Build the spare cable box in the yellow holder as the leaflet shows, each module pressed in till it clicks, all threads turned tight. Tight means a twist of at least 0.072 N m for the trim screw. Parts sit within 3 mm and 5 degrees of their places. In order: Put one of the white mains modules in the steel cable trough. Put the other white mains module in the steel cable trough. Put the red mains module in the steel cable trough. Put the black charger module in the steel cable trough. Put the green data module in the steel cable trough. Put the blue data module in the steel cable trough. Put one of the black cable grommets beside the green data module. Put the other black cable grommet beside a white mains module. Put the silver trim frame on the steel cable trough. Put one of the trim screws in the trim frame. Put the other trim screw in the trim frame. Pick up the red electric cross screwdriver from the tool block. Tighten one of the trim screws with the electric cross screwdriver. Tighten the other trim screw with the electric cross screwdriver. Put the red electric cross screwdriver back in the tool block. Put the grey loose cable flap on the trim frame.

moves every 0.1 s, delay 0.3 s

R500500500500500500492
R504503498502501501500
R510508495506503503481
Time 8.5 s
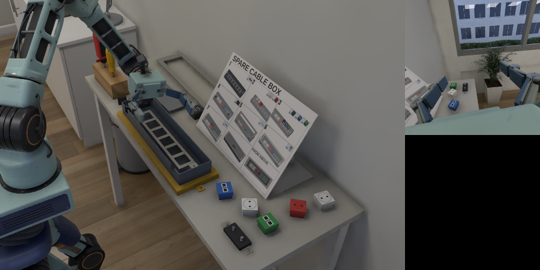C540 R475676482547507412414482453138e407597510

R516514492510505505500
R519517490513506507482
R520518489515506508500
R520517489516507507486
R519517490517507506500
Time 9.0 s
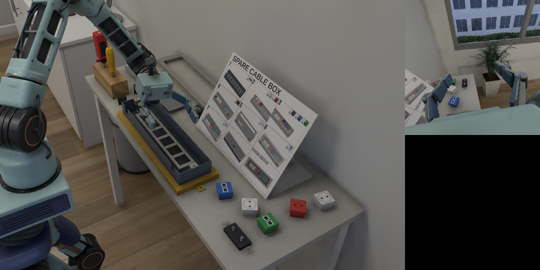C540 R480680480541519411412482456115e411596508

R519516491517507506486
R518515492517507506500
R517515492517507506486
R517515491518507505500
R517515491517507504487
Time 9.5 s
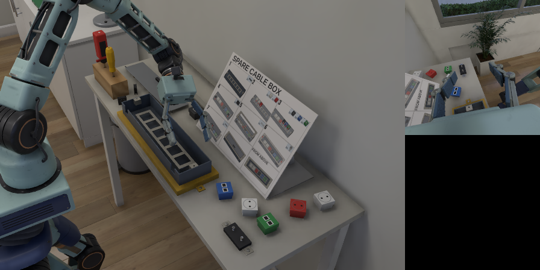C540 R490690474525549417409483463088e422592498

R517515492517507504500
R516514493518507504494
R516514492518507503500
R516514492518507503500
R516514493518507502500
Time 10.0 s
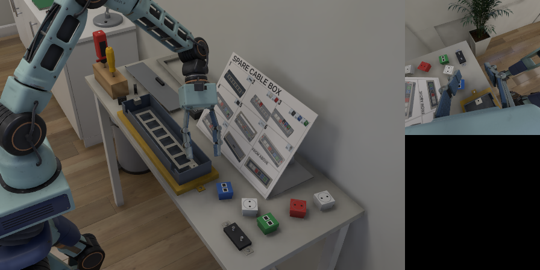C540 R500698470509575435406485470067e433589486

R517514492518507501500
R516514492518507501500
R517514493518507501500
R517514493517507501500
R517514492517507500500
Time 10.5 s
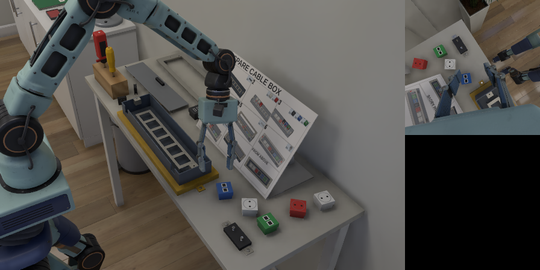C540 R509706466498593463403489479066e442588472

R518515492518507499500
R518515491519507499500
R520516491518507498500
R521516491518507498500
R520517492518507498500
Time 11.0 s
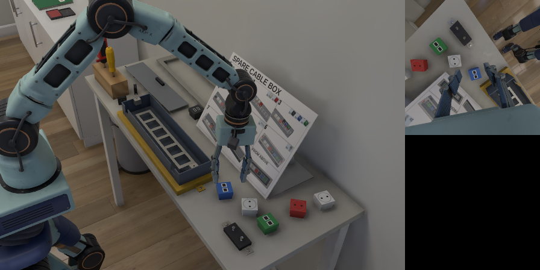C540 R518714462494600495401493489066e452590456

R521517490517507497500
R518514491514506497500
R513511494510504498500
R507507497505502499500
R503503499502501499500
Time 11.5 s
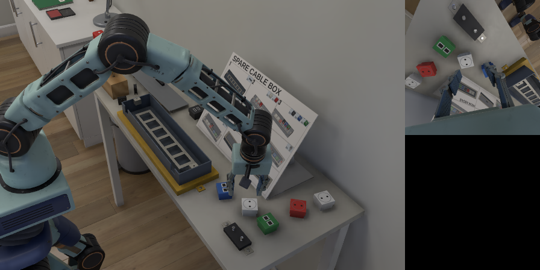C540 R530722456499596527400499501066e461599436

hold
hold
hold
R500510501
R501519501500501500500
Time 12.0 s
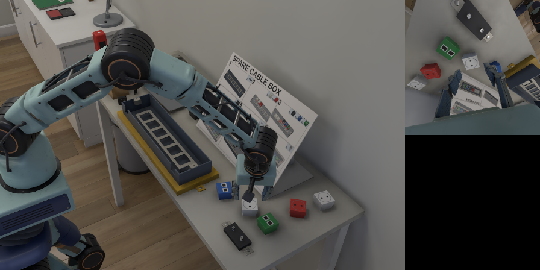C540 R533725455501594534400500504066e463603429

R501522501
R500518501
R499510500
R500504500
hold
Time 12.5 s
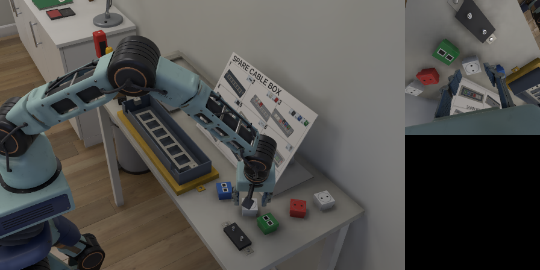C540 R533732456502594534400500505066e465607429

R500500500500500500460
R500499500500500500460
R500499500500500500460
R500500500500500500460
R500500500500500500460
R500500500500500500490
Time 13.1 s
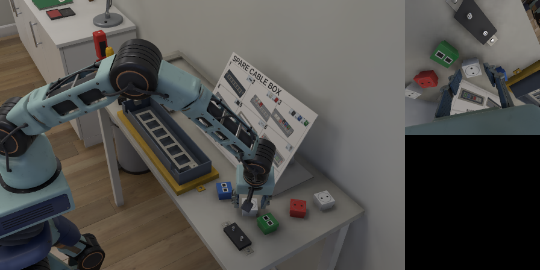C540 R533734456502594534400500505061e466609429

R500500500500500500490
R500500500500500500490
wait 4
R500493500
R500485500
R498474503500499500500
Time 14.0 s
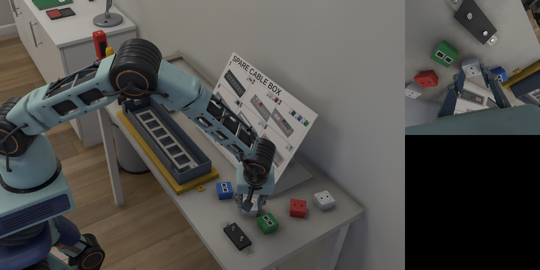C540 R533734456502594534400500505044e466608429

R494468507500497500500
R487465516500496500500
R479469526500495501500
R473477534500494501500e482476520
R469485540500494501500e482479521
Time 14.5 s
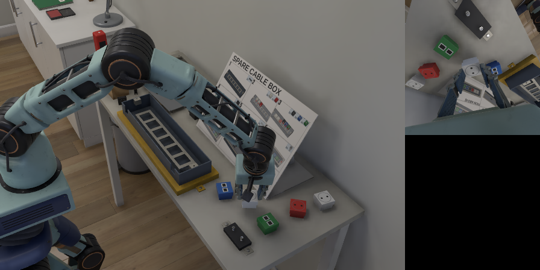C540 R532724457502594534400501503044e462602430

R468493541500494500500
R466497542500493500500
R466499542500493501500
R468500542500493501500
R467500542500493500500
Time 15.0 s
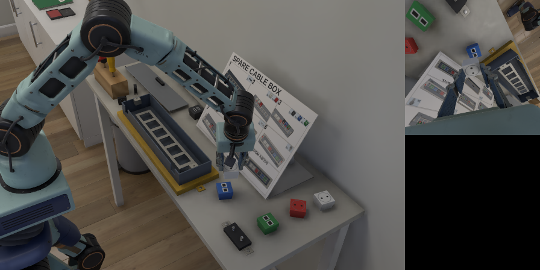C540 R517713475498594534400501493044e452590439

R467500541500493500500
R467500542501493500500
R467500543501493501500
R466500542500493501500
R467499542500493500500
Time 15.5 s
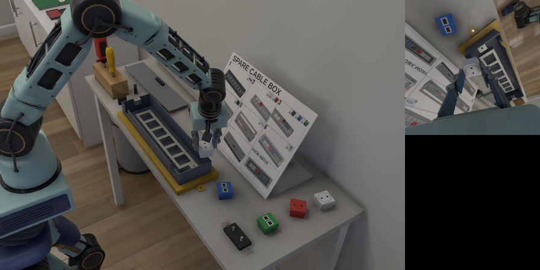C540 R499712498494594533402500480044e446585448

R467499542500493500500
R467500542501493500500
R466500543501493500500
R467500541500494500500
R467500541500494500500e491502526
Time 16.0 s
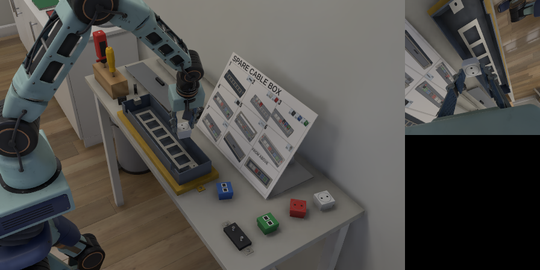C540 R481712521489594532405500468044e442583458

R468501542501494500500e491503526
R468503541501494500500
R467506541500494500500
R472511536500495500500
R478517528501497500500
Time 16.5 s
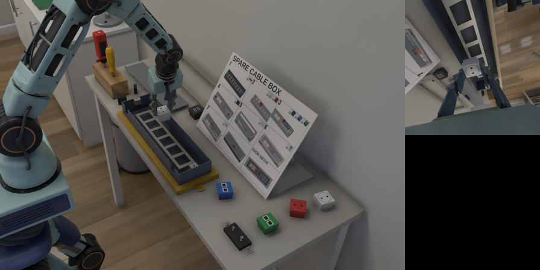C540 R462713544485594531410500456044e438584471

R488518516501498500500
R495516506
R499510501
hold
hold
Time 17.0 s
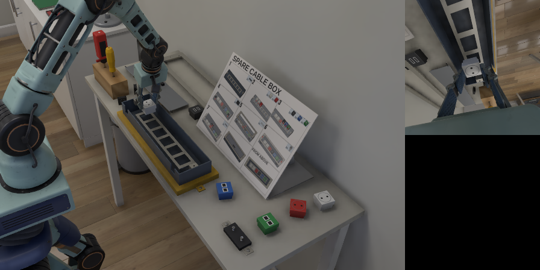C540 R449720561483594529414500449044e437590484

hold
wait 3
R497502497500499501500
R494503495
R495504497
R498504499
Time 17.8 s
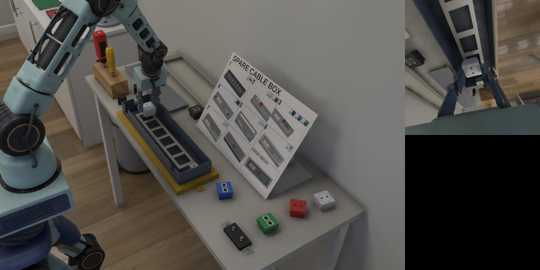C540 R448722561483594529414500449044e438591485

R499507500
R500509500
R500509500501500500500
R500509500
R500506500
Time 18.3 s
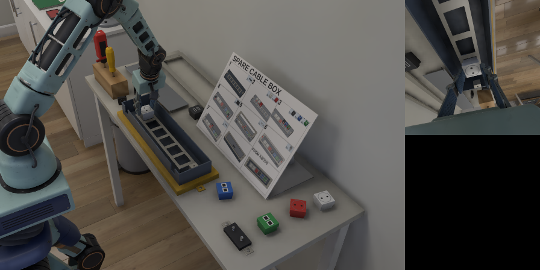C540 R447725560482594529414499448044e439592485

hold
hold
R500503500
R500508500
R500510500
R500513500
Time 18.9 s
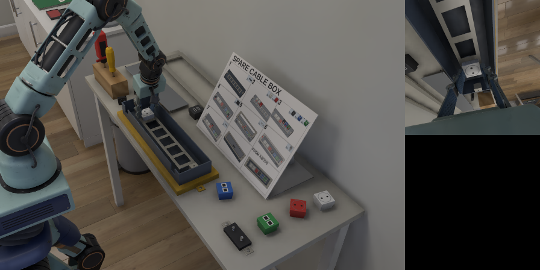C540 R447729560482594530414500448044e441595486

R500514500
R500512500
R500505500
R500498500
R500496500
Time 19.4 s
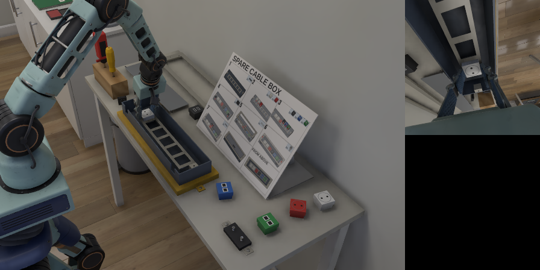C540 R447729560482594530414500448044e442595486

hold
hold
R500498500499500500514
R500499500
hold
hold
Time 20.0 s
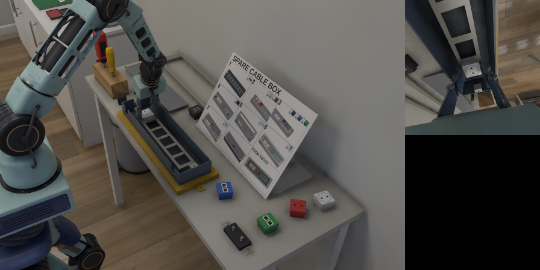C540 R447729560482594530414500448044e441595486

hold
hold
R500501500
hold
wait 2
R500490500
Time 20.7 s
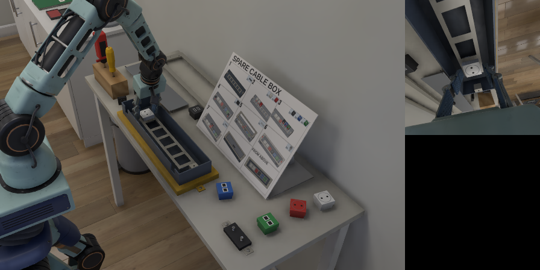C540 R447729560482594529414499448058e441595486

R500479498
R504473492500503500500
R510474484500506500500
R518479471501508500500
R524486459501509501500
R528492453501510501500
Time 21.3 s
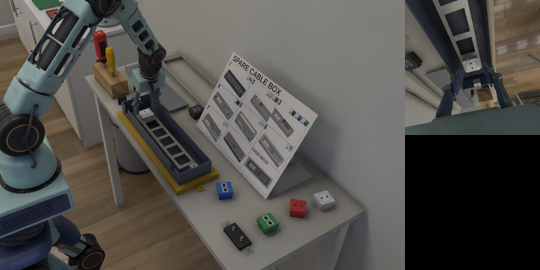C540 R447722558482594530414499450058e438590483

R529496453500511501500e501489470
R528499452500512501500e500491473
R528500453501512500500
R529500453501513500500
R529501452500513500503
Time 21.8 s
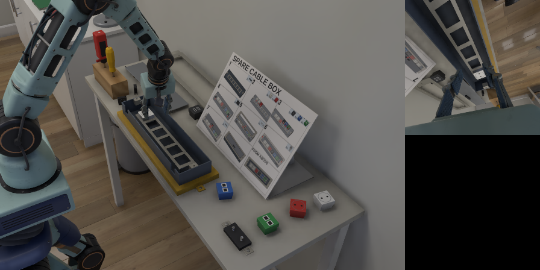C540 R460714537488593534406500466058e437582466

R528501454500513500500
R528500453500514501500
R529500451501514500500
R529501452501514500500
R528501453500515500500
